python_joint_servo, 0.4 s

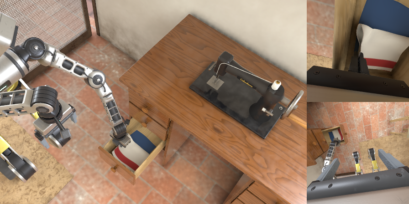R joints 139 -12 -131 35 -24 107 -141, 465 20 1028, 0 0 -100, 0 -100 0, 110. L joints 49 32 -104 45 87 -40 -70, 425 318 321, 0 0 -100, 100 0 0, 3. Torso joints 175. Camera 951 -163 2006, -29 42 -86, 77 63 5
right.servo_j([2.423, -0.217, -2.280, 0.610, -0.423, 1.861, -2.463])
right.gripper.move(0.110)
left.servo_j([0.848, 0.552, -1.818, 0.792, 1.518, -0.698, -1.225])
left.gripper.move(0.003)
torso.move(0.175)

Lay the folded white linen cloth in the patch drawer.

left.servo_j([0.882, 0.598, -1.833, 0.885, 1.479, -0.714, -1.162])
left.gripper.move(0.016)
